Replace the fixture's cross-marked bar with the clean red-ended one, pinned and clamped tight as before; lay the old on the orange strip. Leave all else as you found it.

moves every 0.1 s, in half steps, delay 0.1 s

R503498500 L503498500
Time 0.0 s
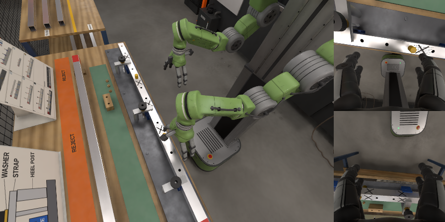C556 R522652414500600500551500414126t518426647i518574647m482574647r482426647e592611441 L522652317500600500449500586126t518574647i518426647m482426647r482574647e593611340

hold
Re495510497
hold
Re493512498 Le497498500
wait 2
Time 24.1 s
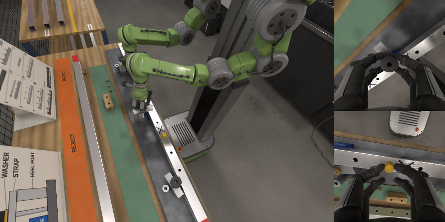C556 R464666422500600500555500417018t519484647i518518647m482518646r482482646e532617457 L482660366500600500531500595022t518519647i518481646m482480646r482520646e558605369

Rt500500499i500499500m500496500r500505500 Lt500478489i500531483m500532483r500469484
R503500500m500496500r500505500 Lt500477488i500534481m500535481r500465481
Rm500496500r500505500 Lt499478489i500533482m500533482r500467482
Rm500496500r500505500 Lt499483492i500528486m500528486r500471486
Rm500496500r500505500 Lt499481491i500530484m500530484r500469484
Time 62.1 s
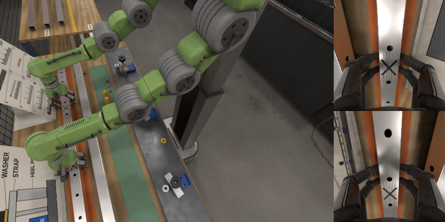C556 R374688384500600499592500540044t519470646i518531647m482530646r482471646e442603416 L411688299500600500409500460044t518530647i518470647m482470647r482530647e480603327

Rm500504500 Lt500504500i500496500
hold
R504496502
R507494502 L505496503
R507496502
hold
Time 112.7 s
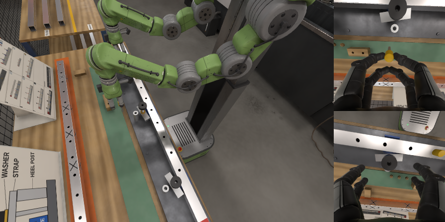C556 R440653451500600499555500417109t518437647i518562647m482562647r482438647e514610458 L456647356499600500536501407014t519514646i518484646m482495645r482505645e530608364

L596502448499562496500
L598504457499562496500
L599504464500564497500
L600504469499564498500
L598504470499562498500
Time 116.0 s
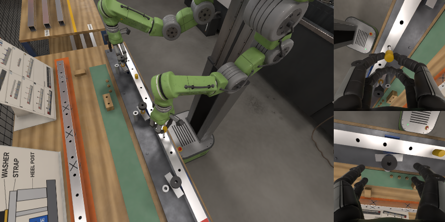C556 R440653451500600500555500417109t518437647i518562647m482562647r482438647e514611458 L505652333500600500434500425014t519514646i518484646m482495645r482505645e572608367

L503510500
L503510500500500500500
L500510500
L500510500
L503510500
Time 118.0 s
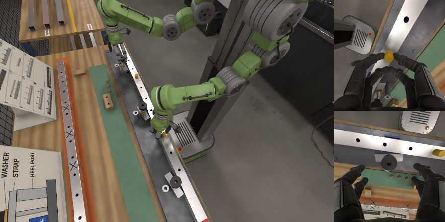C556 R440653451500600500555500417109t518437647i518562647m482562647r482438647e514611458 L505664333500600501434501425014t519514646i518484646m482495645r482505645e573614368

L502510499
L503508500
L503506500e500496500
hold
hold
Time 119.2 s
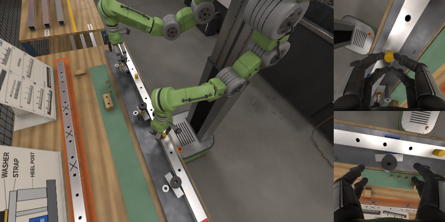C556 R440653451500600500555500417109t518437647i518562647m482562647r482438647e514610458 L505667333500600500434500425019t519517646i518482646m482493646r482508646e573614368

Lt500504500i500496500m500495500r500505500
L502496499t500506500i500493500m500487501r500513501
L502480499t500504500i500495500m500488501r500512501
L503460500i500499500m500491501r500509501
L501444502i500502500
L498438504502496499500t500502500i500499500m500495500r500505500
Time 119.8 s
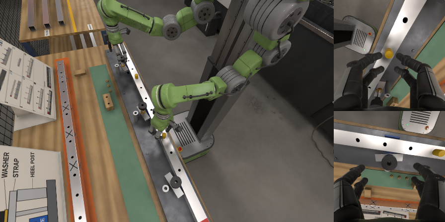C556 R440653451500600500555500417109t518437647i518562647m482562647r482438647e514610458 L505661333500600500434500425030t519522647i518476646m482480647r482520647e573612368

L483452520502476499500t500508500i500493500m500491500r500509500
L466472540500452500500t500513500i500487500m500486500r500514500
L451488556500432500500t500517500i500484500m500483500r500517500
L442498567500418500500t500517500i500482500m500482500r500518500
L438502572500412500500t500518500i500482500m500481500r500519500
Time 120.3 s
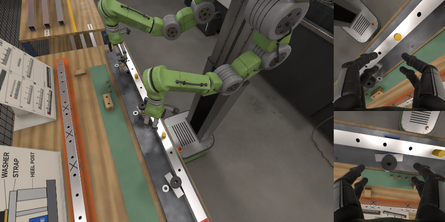C556 R440653451500600500555500417109t518437647i518562647m482562647r482438647e514610458 L497652343500600500470500405058t519538647i518463647m482464647r482536647e568610366

L438500572500412500500t500518500i500481500m500481500r500519500e449508502
L441500570501418502500t500517500i500482500m500482500r500518500e451500505
Re497500500 L449500563501426502500e453506507
L461500547501442502500
L474500531501460502500
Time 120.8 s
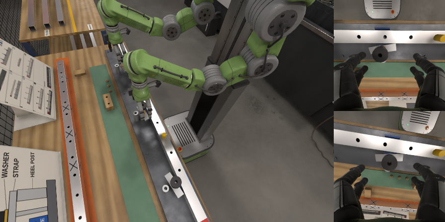C556 R440653451500600500555500417109t518437647i518562647m482562647r482438647e514610458 L481653361501600499543499410108t519562647i518438647m482438647r482562647e555612367

L488498516501478502500
hold
hold
hold
hold
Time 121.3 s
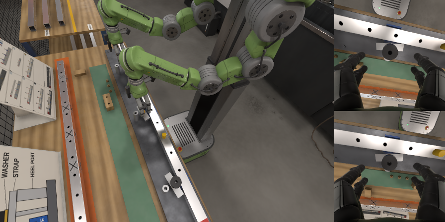C556 R440653451500600500555500417109t518437647i518562647m482562647r482438647e514610458 L478653364500600500556500417109t519563647i518437647m482438647r482562647e551613368

hold
hold
R503524500 L502524499
R503550500 L503550500
R503568500500498500500 L502568499
R503574500499498498500 L502574499497500500500
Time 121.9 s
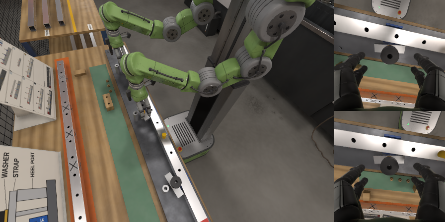C556 R440660451500600499555500417109t518437647i518562647m482562647r482438647e515613458 L478660364501600500555500417109t519563647i518437647m482438647r482562647e552616368

R503570500 L504570499
R501558502t500504500i500498500m500499500r500501500 L503558500t500496500i500502500m500502500r500498500
R504534502t500510500i500493500m500493500r500507500 L503532500t500490500i500508500m500507500r500493500
R503510500t500512500i500489500m500489500r500511500 L504510499t500488500i500511500m500511500r500489500
R504500499t500509500i500489500m500490500r500510500 Lt500491500i500511500m500511500r500489500
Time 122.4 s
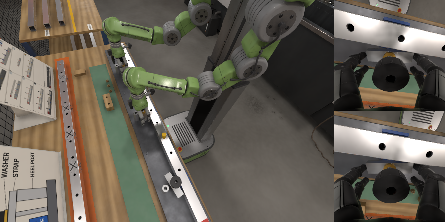C556 R440675451501600499556498417099t518444647i518558647m482559647r482441647e516619458 L478675364501600499555498417099t519557647i518442647m482442647r482558647e554622369

Rt500495500i500502500m500489500r500511500 Lt500505500i500499500m500511500r500489500
Rm500489499r500511499 Lm500511500r500489500
Rt500499500i500498500m500500499r500500499 Lt500501500i500505500m500501500r500499500
Rt500507500i500488500m500496500r500504500 Lt500491501i500514501m500506500r500494500
Rt500513500i500481500m500491500r500509500 Lt500485500i500520500m500511499r500489499
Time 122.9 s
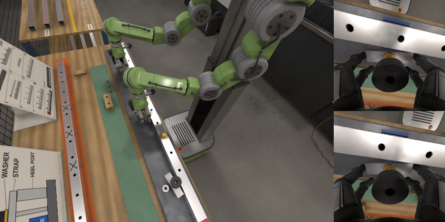C556 R440675451501600499556499417100t518442647i518557647m482546646r482454646e516619458 L478675364501600499556498417099t519559647i518444647m482454647r482546647e554622369

Rt500503500i500501500m500495500r500505500 Li500520500m500513499r500487499
Rt500505501i500496501 L502498499498502501500t500486500i500522500m500511499r500489499
R501492502498504504500t500509501i500490501m500496500r500504500 L503494500498504504500
R503486500497508508500t500513500i500482500m500490499r500510499 L503488500498508507500
R503478500496510511500m500490499r500510499 L503480500496510511500m500501500r500499500
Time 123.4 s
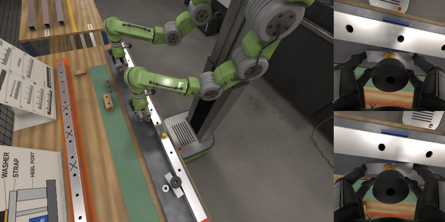C556 R440674451499600498554499416096t518445647i518557647m482539646r482461646e517619458 L478674364499600498554499416095t519556647i518445647m482469646r482531646e555623369

R504474502496510511500i500482500 L504474502495510512500
R504472502497508508500i500483501 L504472502497508508500
R503472500497504505500 L503474500498504504500
R502478499 L503478500500502503500
R502484499500498500500 L502484499501498502500
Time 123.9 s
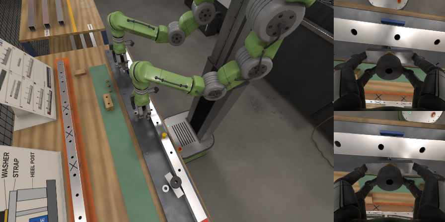C556 R440668452491599495549500413095t518446646i518557647m482531646r482469646e522619459 L478668364491599495548500412095t519555646i518445647m482469646r482531646e559623369

R503490497502488499500 L503492497500488497500
R505494496502478496500 L503496497500476497500
R505496496500468497500 L505496496500468497500
R505496496499462498500 L506496495499462498500
R507494496498458501500 L507496496498458501500
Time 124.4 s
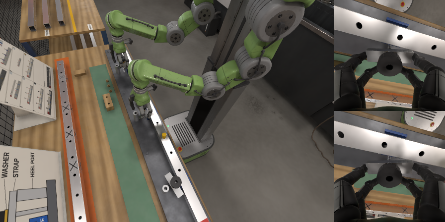C556 R440667451494600494564499423095t518446646i518557647m482531646r482469646e521618459 L478667363494600494564499423095t519555646i518445647m482469646r482531646e558623369

R510494496497454505500 L509494498497454505500
R511494498497450508500 L510494496497452508500
R511494498497450508500 L510494496497450508500
R510494496500448506500 L511496498500448506500e504494502
R510496496501446502500 L510496496501448502500e497494500
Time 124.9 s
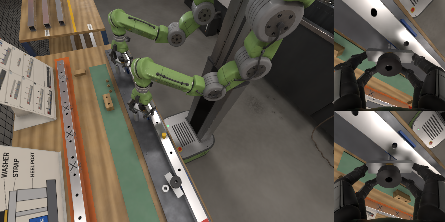C556 R442667450492599488591502459095t518446646i518557647m482531646r482469646e523620460 L480667362492599488591502459094t519555646i518445647m482469646r482531646e560624370

R509498498503448500500 L509496498502448499500
R510498499503448497500 L509496498503446497500
R510498499503448497500 L509496498505448496500
R510496499503452497500 L507496499503452497500
R510496499502456499500 L508496501502456499500
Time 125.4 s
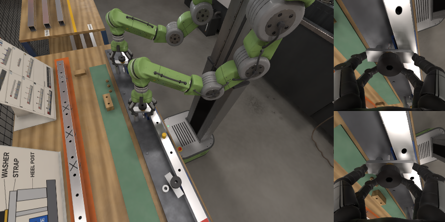C556 R444667449500599488600501508095t518446646i518556647m482531646r482469646e520620460 L482667362500599488600501508094t519555646i518445647m482469646r482531646e558623370

R508496501502460499500 L510496502502460499500
R507496502500466500500 L508496501502466499500
R507496502500472500500 L506496500501472502500
R506496500501484502500 L506496500501484502500
hold
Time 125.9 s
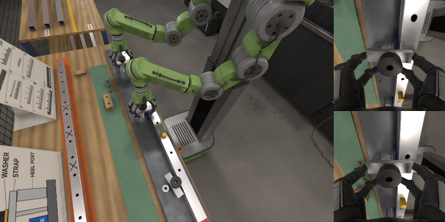C556 R445667450505599489592500540095t518445646i518556647m482531646r482469646e518619459 L483667362504599489592500539094t519555646i518445647m482469646r482531646e556623370

L503496500
hold
R503496500500500500500
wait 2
Rt500506501i500492501 L503496500500500500500t500493501i500511501
Rt500499500i500500501 Lt500499500i500500501
Ri500501500m500501500r500499500 Lt500501500i500499500m500499500r500501500
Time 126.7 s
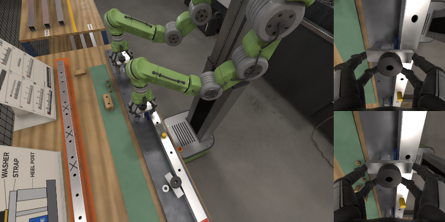C556 R445667450505599489591500541095t518445646i518556647m482531646r482469646e518620459 L483667362505599489592500540095t519556646i518445647m482469646r482531646e556623370

R504494499501500502500t500499500i500501500m500502500r500498500 L503494500501500502500t500502500i500499500m500498500r500502500
R506484498512500505500t500498500i500502500m500503500r500497500e505508493 L506484498512498505500t500502500i500499500m500497500r500503500e500498500
R505474496522500510500t500507501i500498500m500498501r500502501 L506474498522498510500t500493500m500502501r500498501e512496489
R503478500517496507500i500493499m500497501r500503501 L504478499515498508500t500485500i500511501m500510499r500490499e508496493
R500484506505490503500i500489499 L500486506505496503500t500472498i500533499m500529491r500471491e497496500
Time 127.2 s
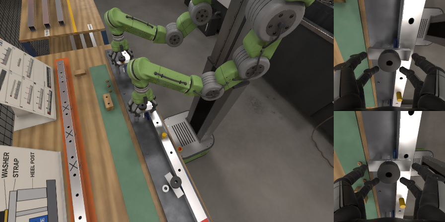C556 R445664450501600497591500541099t518444646i518559647m482532646r482468646e520620458 L484664362501600497591500541099t519556646i518442647m482468646r482533646e557623368

R495488512500484500500t500502500i500489500 L496488514503496500500t500496500i500500499m500501500r500499500e490496501
R493486517500482500500i500487500 L495486518500494500500t500499500i500495499e489494502
R495488515500484500500i500487500 L495486515t500499500i500493499e491496502
R498488513500486500500i500488500m500497500r500503500 L498490510500496500500t500488500i500508499m500496501r500504501
Ri500488500m500491500r500509500 L501494504t500488501i500511500m500506501r500494501
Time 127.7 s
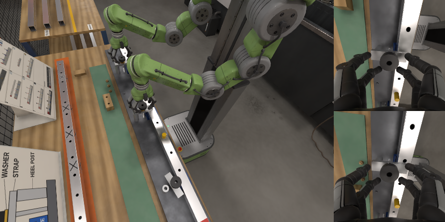C556 R444661453500600500585500552075t518450647i518541646m482529646r482471646e518619459 L482660366500600500590501544073t519540646i518451647m482474646r482526646e556622369

R503498500i500488500m500488500r500512500 L503498500t500488500i500512500m500511500r500489500
Ri500488500m500488500r500512500 Lt500488500i500512500m500511500r500489500
Ri500488500m500495500r500501500 Lt500487500i500512500m500505500r500495500
Ri500488500m500500499r500498500 Lt500490500i500512500m500499500r500501500
Rt500505500i500497499m500494498r500507498 Lt500501500i500512500r500501500
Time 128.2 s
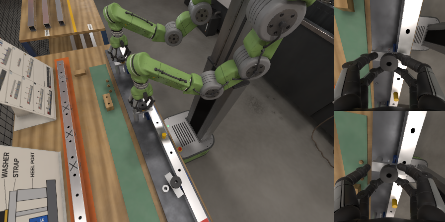C556 R444660453500600500583500555058t518450647i518524647m482519647r482480647e518619459 L482660366500600500589500545037t519521647i518468647m482481647r482518647e555622369

Rt500517499i500485494m500479492r500523492 Li500512500
Rt500530495i500471484m500465482r500538481 Lt500493498i500507499m500507498r500494498
Rt500534491i500461475m500457471r500546470 Lt500479492i500521491m500526489r500476489
Rt500523493i500463477m500459472 Lt500472487i500531483m500535482r500465481
Rt500511496i500465478 Li500531484r500468483
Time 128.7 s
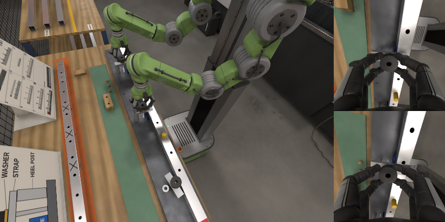C556 R444660454500600500583500555022t518477643i518515644m482513645r482481646e518619459 L482660366500600500589500545023t519518647i518479647m482482646r482517646e555622369

Lt499476489i500531484
Li500532483m500533482
R497496500501516502500 L500498500500516500500t499476488m500534482r500468483
R497496500501544502500 L500498500500546500500t499475488i500533482m500535481r500467482
R497496500500568500500 L500498500500568500500t498475487i500534482m500535480r500466481
R497496500500578500500 L501498502500576500500t498474487i500535481m500535480r500466480
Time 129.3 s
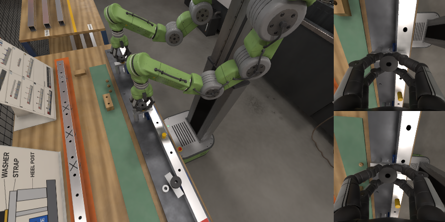C556 R445660453500600500591500542021t519478643i518514644m482512645r482481646e518619459 L482660366500600500595500531019t520516646i518480646m482484646r482515645e555621369

R497496500500582500500 L501498502500580500500t498471484i500538477m500539476r500462476
R497496503501584502500 L501498502500584500500t498469482i500542474m500542472r500459473
R497496503503588500500 L501498502500586500500
R498496504502592499500 L503498503500588500500
R498496504500594500500e497492500 L503498503500592500500i501541475
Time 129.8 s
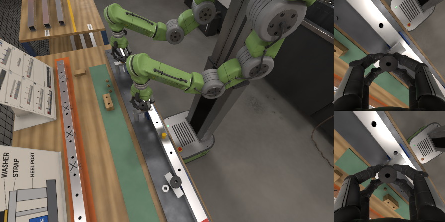C556 R444660453500600500595500468021t519478643i518514644m482512645r482481646e519616459 L482660366500600500590500456019t520515646i518480646m482484646r482514645e556619369

R500496506500596500500 L503498503500594500500
R500496506500598500500 L504498502500596500500
R501496507500600500500 L505498503500598500500
R502496506500600500500 L505498503498598501500
R504496507502602499500 L507498502498600501500
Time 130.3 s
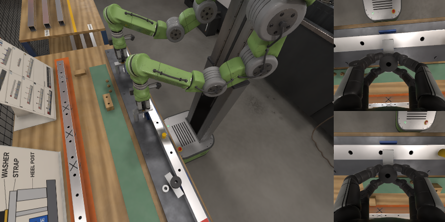C556 R444661452500600500534500406021t519478643i518515644m482512645r482481646e520613459 L481660366500600500522500402019t520515646i518480646m482484646r482514645e557615369

R504496507502602499500 L507498502500602500500
R507496508500604500500 L507498502499602498500
R508496506500604500500 L508498501500602500500
R508496506500604500500 L508498501500602500500i501542474m501542473r501460474
R510496505500604500500e498492501 L507498499498602501500
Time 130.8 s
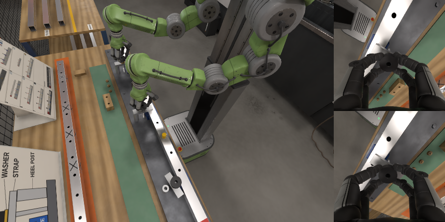C556 R443661453500600500443500418021t519478643i518515644m482513645r482482646e520608459 L481660366500600500433500426019t520515646i518480646m482484645r482514645e558612369

R510496505500602500500 L507498499498602501500
R510496502498602501500t500510497 L509498498500600500500
R511496501498602501500 L507498496500600500500i501541475m501542473r501460474
R511496501500600500500 L507498496500598500500i501541474m501542472r501460474
R510496499500598500500 L507498496498596501500i501541475m501541473r501460474
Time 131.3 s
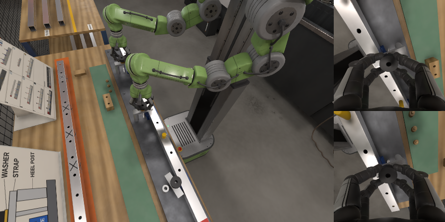C556 R443661454500600500400500499021t519478643i518515644m482513645r482482646e521604459 L481660367500600500401500512019t520515646i518480646m482484645r482514645e559608369

R510496499500596500500 L506498495498594501500i501541474m501542472r501460474
R510496496498594501500 L505498496500594500500i501541474m501542472r501460474
R509496495498592501500m500461474e503494500 L505498496500590500500i501541475m501542473r501460474
R507496496500590500500e500504500 L505498496501588502500i501541475m501541473r501460474e499494498
R506496495501586502500 L503498495501586502500i502541474m501542472r501460474
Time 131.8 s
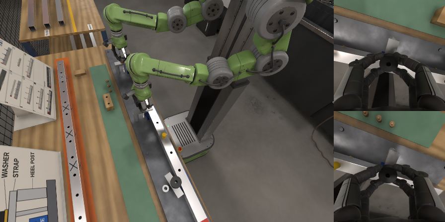C556 R443661454500600500436500577021t519478643i518515644m482512645r482482646e521601459 L482660367500600500446500584019t520515646i518480645m482484645r482514645e559604369

R506496495501584502500e502500499 L502498496500582500500i502541475m502542473r502460474
R505496493500580500500e500504500 L502498496498578501500i502541475m502541473r502460474
R503496495500576500500t499511496 L502498496500574500500i502541475m502541473r502460474
R502496493501558502500t500505498i500481491m500479489r500526489 L502496496500556500500t499483492i501523490m501523489r501478489
R502494493501528502500t501500500i500500501m500499500r500501500 L500496497500528500500t499500500i500501500m500501500r500499500
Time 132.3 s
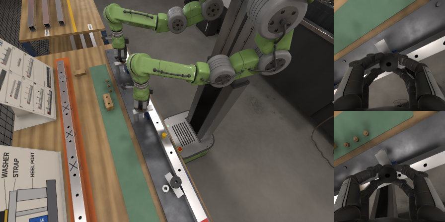C556 R444661454501600500507500600021t519478643i518514644m482512645r482481646e521601459 L482660367500600500519500598019t520515646i518480645m482484645r482514645e559602369

Rt500499500i500501500m500501500r500499500 Lt500501500i500499500m500499500r500501500
Rt500498500i500501499 L502496499t500501500i500499500m500499500
R502496496498478501500t499497500i500500499m500500499r500499500 L502498499501476502500t500501499i500499499m500499499r500500499
R502496499498438501500i500500499r500498500 L502498499501436502500t500501500i500498500m500498500r500501500
R502496499500408500500t500499500i500498499 L502498499500408500500t499507500i500492500m500492500r500509500
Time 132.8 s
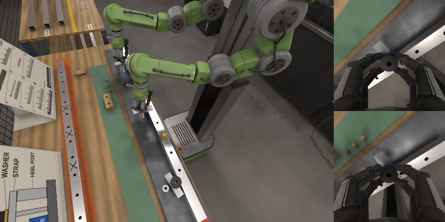C556 R444660454500600500513500599028t519475644i518520645m482516646r482479647e521600459 L482660366500600500525500597025t520519646i518478646m482481646r482518646e559601369

R500496497500396500500t500502500 L502498499500396500500t498509500i500490501m500491501r500510501
R499498496498392501500t500504500i500496499e497522500 L502500499500394500500t498508500i500494501m500494501r500511501e500508500
R500498497500390500500t500504500e500514500 L503500500500392500500t499503500i500500501r500504500e498516501
R502496496500390500500i500495498 L503498500500392500500t500499500i500503500r500501500
R503496497500390500500i500495498 L502498499500392500500r500498500
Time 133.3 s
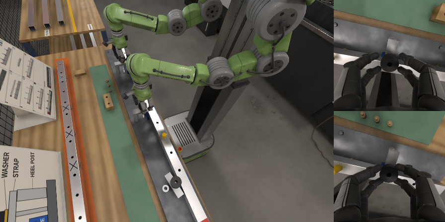C556 R444660454500600500428500569028t519477644i518521645m482516645r482478647e521604459 L482660366500600500436500577043t518529646i518470647m482473647r482529647e559605369

R503498497500392500500t500502500i500494498m500498499 L503500497500394500500i500502500
R503498497500396500500t500502499i500493498 L504500499500398500500
R505498496500420500500t500495503i500502502m500498501r500505500 L504500499500422500500t500495500i500505500m500506500r500495500
R505500496499460498500t500494503i500503502 L504500499500462500500t500490500i500510500m500512500r500490500
Ri500503501m500503501r500505500e497516500 L503500500t500489500i500512500m500512500r500488500
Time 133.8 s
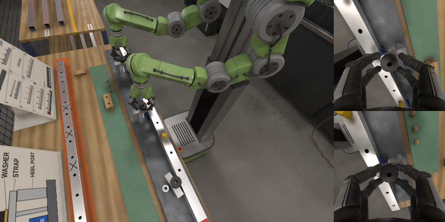C556 R443660454500600501401500484028t519477644i518521645m482517646r482479647e520607459 L482660366500600500400500495036t519526646i518474647m482474647r482526647e559610369

Rt500504499i500493498m500493498r500508497 Lt500496499i500507498m500507498r500493498
Rt500519494i500474490m500475489r500525488 Lt500485493i500521490m500523489r500478490
R503500497500500500500t500530487i500460478m500461476r500539476 Lt500474486i500537478m500538477r500463478
R506500498t500528486i500457474m500458472r500542472 Lt499469483i500541474m500543472r500457473
Rm500461474r500540474 Lt499472484m500541473
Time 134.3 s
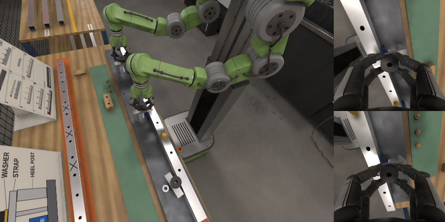C556 R443660454500600500402500480023t519480645i518519645m482514645r482485645e520608459 L482660366500600500400500491019t520517645i518482645m482483646r482519645e558610369

Rt499528486i500457474m500460474r500540474 Lt498473485m500540474r500459475
Lr500460475
L503496497
L505494496
L505492496
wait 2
R506498495500528500500 L505492496500526500500
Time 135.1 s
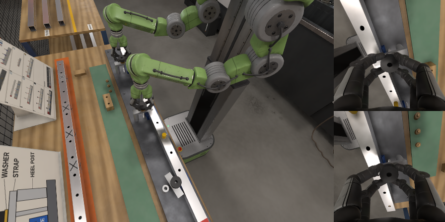C556 R443661454500600500402500480023t520481644i518519645m482512645r482487645e520608459 L482661366500600500400500492017t520516644i518483645m482484645r482517645e559610369

R506498495500556500500e500496500 L505494496500556500500
R506498495500574500500e500498500 L503494497501574502500
R506498495500584500500 L503492497501584502500
R506498495500592500500 L503492497498592501500
R503498495500596500500 L503492497498598501500
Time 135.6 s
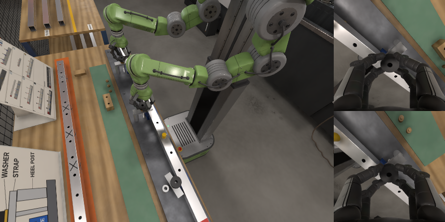C556 R444661454500600500408500538023t520481644i518519645m482512645r482487645e520607459 L482661366500600500412500548016t520516644i518483645m482484645r482518645e559607369

R503498495498598501500 L503492497500600500500
R502498496500598503500 L504492499501600502500
R500498494500596500500 L504492499501596502500
R499496496500590500500 L503492500500592500500
R500496497500580500500e497494500 L503492500500582500500
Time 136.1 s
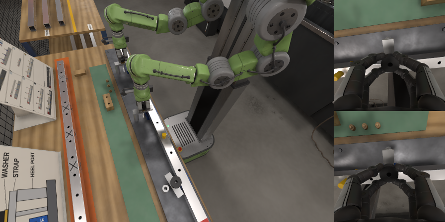C556 R444661454501600500472500596023t520481644i518519645m482511645r482487645e521602459 L482661366500600500482500598014t522514644i518484645m482486645r482518645e559604369

R499496498498566501500 L503492500500570500500
R499496498498540501500 L504492502500546500500
Rt498528486i501457473m501462474r501539474
L504492502
Ri501457473m501462474r501539474 L504492502500508503500
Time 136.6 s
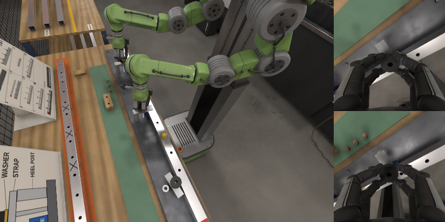C556 R444661453500600500511500599023t520480644i518519645m482511645r482487645e522601459 L482661366501600500519500598012t524512643i518484645m482487645r482518645e559602369

Ri501457473m501462474r501539474
Ri501457473m501462474r501539474
Rt499522491i501465483m501470483r501531483
Rt499508498i500487496m500489496r500511496
R497494500t500499500i500500501m500501500r500500501
Rt500499500i500501500r500499500
R497496500501494502500t500499499i500501499m500501499r500499499
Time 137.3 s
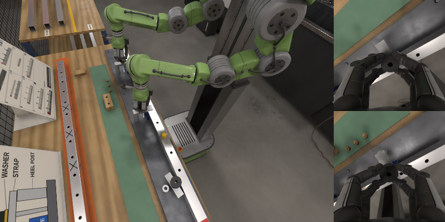C556 R444660453500600500511500599025t520479645i518520646m482513646r482485646e521601459 L482661366500600500519500598012t524512643i518484645m482487644r482518645e559602369

R497496500501462502500t500498499i500501499m500501499r500499499
R497496500498424501500t500496500i500503500m500503500r500497500 L504492502
R496496501498404501500i500503500r500497500
R496494501498398501500t500499500m500503500r500497500
R497494500498396501500t500502500i500501500
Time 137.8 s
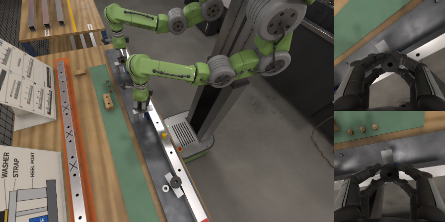C556 R444660454500600500464500593033t520475645i518524646m482516645r482482645e521603459 L482661366500600500519500598012t524512643i518484645m482487644r482518645e559602369

R497496497500396503500t500503500i500499500m500502500
R502496499501396502500t500503500r500501499e494522500 Le500496500
R502496499500396500500
R502496499500400500500m500499500r500503499
R500496500500410500500t498498502i500499501m500503501r500498501
